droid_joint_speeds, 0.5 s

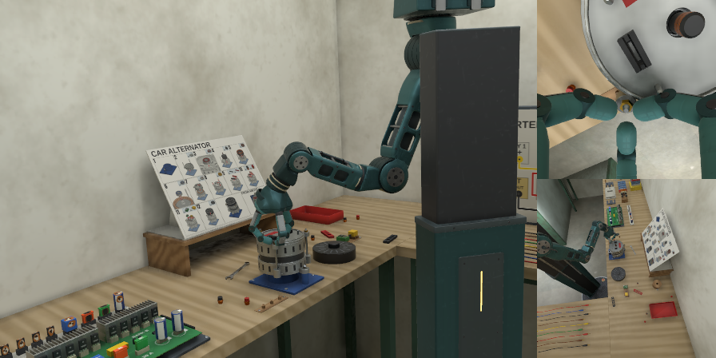R joints -98 17 96 -19 -78 -152, 55 451 133, -1 0 -100, -38 -93 0, 16, tips 0 -18 136, 14 8 136, -14 8 136. Torso joints 821. Base. Camera -1274 673 552, 97 -16 -18, -17 -98 -6

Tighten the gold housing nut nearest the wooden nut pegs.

[0.01, -0.01, -0.02, 0.03, 0.05, -0.03, 0.88, 0.000, 0.000, 0.000, 0.000, 0.000, 0.000, 0.000, 0.000, 0.000, 0.000, 0.000, 0.000, 0.002]
